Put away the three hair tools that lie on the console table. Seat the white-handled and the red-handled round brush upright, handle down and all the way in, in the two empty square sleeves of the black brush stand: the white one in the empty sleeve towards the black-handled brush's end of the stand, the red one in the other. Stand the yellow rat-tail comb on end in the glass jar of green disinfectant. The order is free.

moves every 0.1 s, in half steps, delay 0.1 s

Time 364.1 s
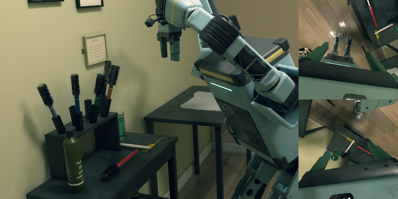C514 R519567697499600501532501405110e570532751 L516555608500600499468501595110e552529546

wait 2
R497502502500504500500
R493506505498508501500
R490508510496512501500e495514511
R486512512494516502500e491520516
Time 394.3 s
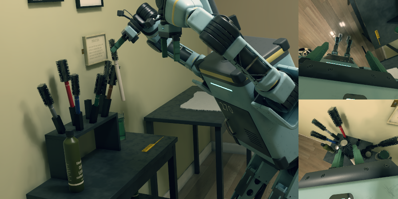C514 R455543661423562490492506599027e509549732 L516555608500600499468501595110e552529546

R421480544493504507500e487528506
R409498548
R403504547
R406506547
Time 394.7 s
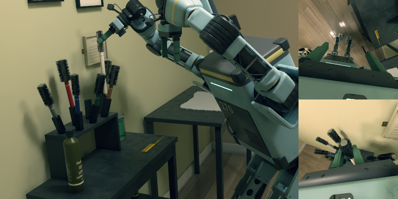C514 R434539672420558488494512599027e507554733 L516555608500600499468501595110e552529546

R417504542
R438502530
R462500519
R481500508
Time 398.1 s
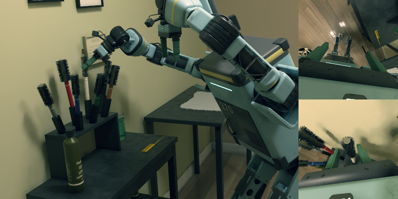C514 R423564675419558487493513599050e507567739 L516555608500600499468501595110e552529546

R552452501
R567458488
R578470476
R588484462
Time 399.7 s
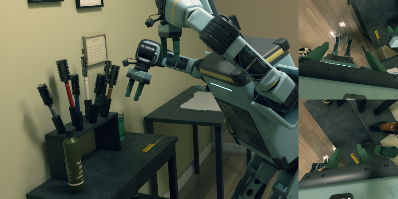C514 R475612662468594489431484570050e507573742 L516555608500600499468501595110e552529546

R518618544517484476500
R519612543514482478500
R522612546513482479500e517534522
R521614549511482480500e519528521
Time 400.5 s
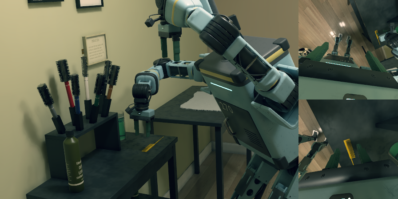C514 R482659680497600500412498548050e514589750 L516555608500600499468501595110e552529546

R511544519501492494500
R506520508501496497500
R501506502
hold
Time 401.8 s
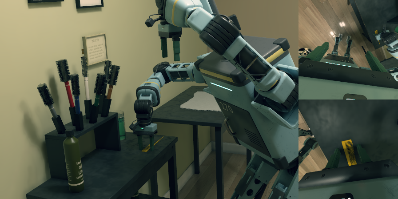C514 R485673682499600500410499544049e513593749 L517555608500600499468501595110e552529546

R500510500
hold
R500508500501500497460
R500504500501500497460
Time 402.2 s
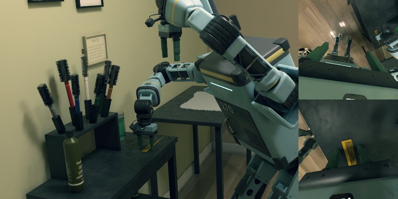C514 R485673682499600500410499544049e513593749 L516555608500600499468501595110e552529546

R500500500499500498460
R500498500499500498467
hold
R500498500500500500500
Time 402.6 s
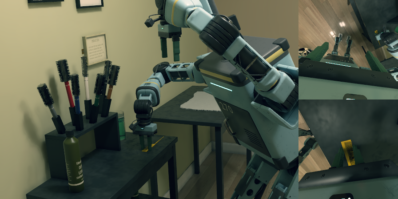C514 R484673682500600500410500544026e513593749 L516555608500600499468501595110e552529546

hold
hold
R500488500
R498472501498500501500e505482507
R491448508493502505500
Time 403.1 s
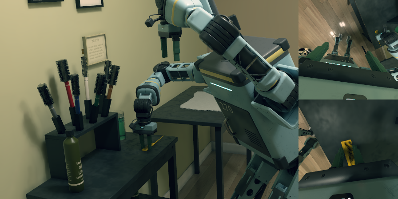C514 R484669682499600499410500544026e514592749 L516555608500600499468501595110e552529546

R485428517488506511500
R474414532477510520500
R464404546468514527500
R460400554464516532500
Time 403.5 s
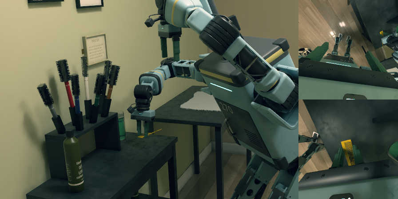C514 R478649690482596481415495552026e530587761 L516555608500600499468501595110e552530546

R458400555462516536500
R456400556460516534500
R455396558460516534500
R454392560460516537500e588518515
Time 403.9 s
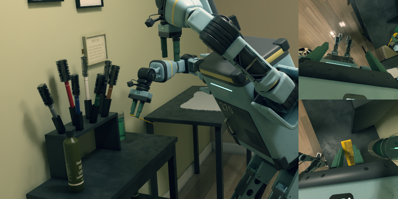C514 R469626703455579458424491565026e554587769 L516555608500600499468501595110e552530546

R454390563460516537500e574526510
R455392562460516537500e557528502
R457394561462516536500e544528501
R460396561462516536500e528528498
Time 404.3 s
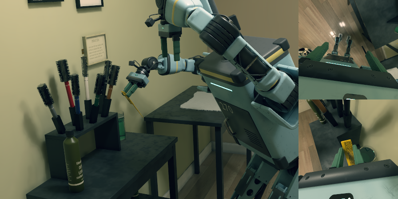C514 R459602717431548445435493576026e568593770 L516555608500600499468501595110e552529546

R458396563460516534500e512530497
R454404553464516532500e495528496
R452426535470512527500
R445462508481508518500
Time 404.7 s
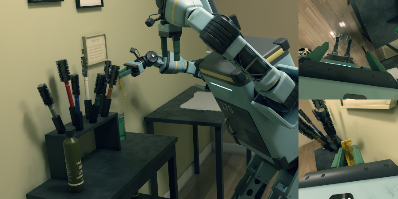C514 R451584726419519444443499582026e567598770 L516555608500600499468501595110e552529546

R441492485491506508500
R451508475
R468510481498500501500
R486508490
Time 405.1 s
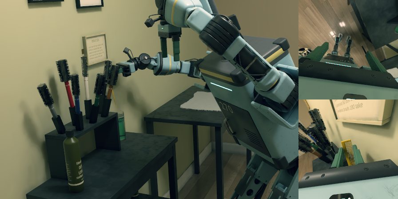C514 R441584723417513445445500583026e559595769 L516555608500600499468501595110e552529546

R496502498
hold
hold
R502524499
R502552499
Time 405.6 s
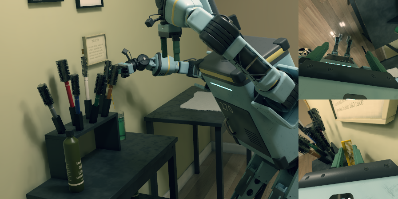C514 R440586722418513445445500583026e559595769 L516555608500600499468501595110e552529546

R501576502e511526498
R501594502e508540494
R500604500e508536494
R500604500e507526495
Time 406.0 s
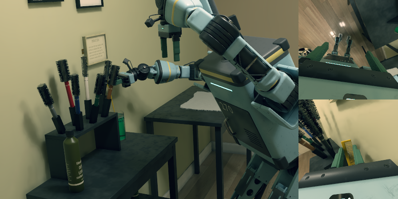C514 R440602722418513445444501583026e561602768 L516555608500600499468501595110e552529546

R503598501502500499500e503530493
R503584501e503530493
R501554502e501522494
R501530502e501512497
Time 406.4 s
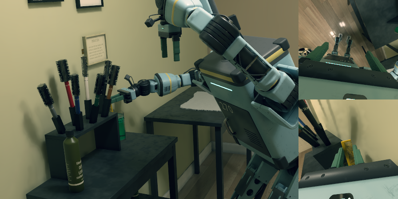C514 R440623722417513445445500583026e561609767 L516555608500600499468501595110e552529546

R502512499e500500500
Re500498500
R499502498
hold
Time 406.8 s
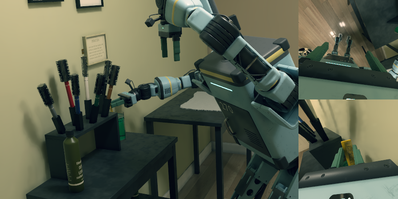C514 R440624722417513445445500583026e561609767 L516555608500600499468501595110e552529546

R500502500500500500520
hold
hold
hold
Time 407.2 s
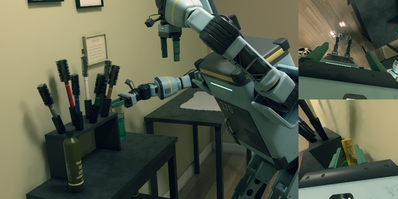C514 R440624722417513445445500583046e561609767 L516555608500600499468501595110e552529546

hold
hold
R510496508
R523492516e523488506
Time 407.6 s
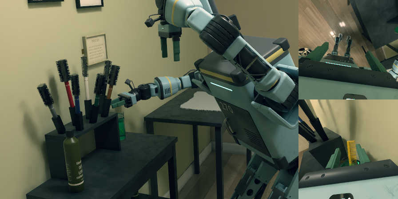C514 R441624723417513445445500583046e562609767 L516555608500600499468501595110e552529546

R540482526
R556474537
R565464543
R568458546
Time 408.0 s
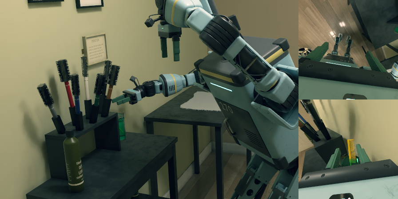C514 R450620729417513445445500583046e574605768 L516555608500600499468501595110e552529546

R569452548
R566450544
R550460531
R532476522
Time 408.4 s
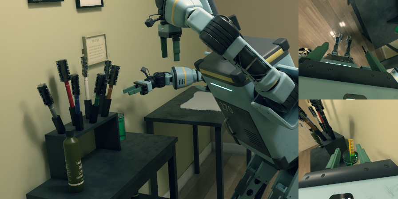C514 R466609739417514445445500583046e589601767 L516555608500600499468501595110e552529546

R514490510
hold
hold
hold
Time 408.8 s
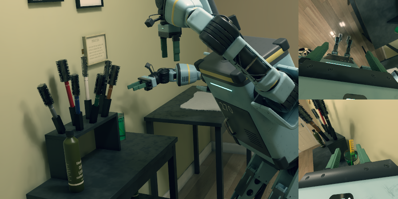C514 R468608741417513445445500583046e590601766 L516555608500600499468501595110e552529546

hold
R498500501
hold
hold
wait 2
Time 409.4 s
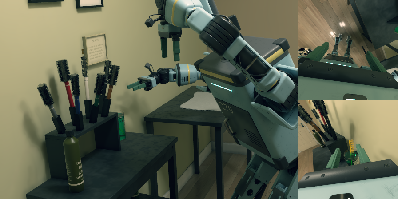C514 R468608741418513445445500583046e590601766 L516555608500600499468501595110e552529546

hold
hold
hold
hold
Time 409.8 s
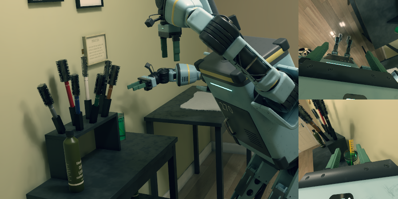C514 R468608741418513445445500583046e590601766 L516555608500600499468501595110e552529546

hold
hold
hold
hold
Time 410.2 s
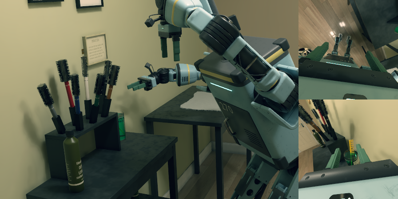C514 R468608741418513445445500583046e590601766 L516555608500600499468501595110e552529546

done
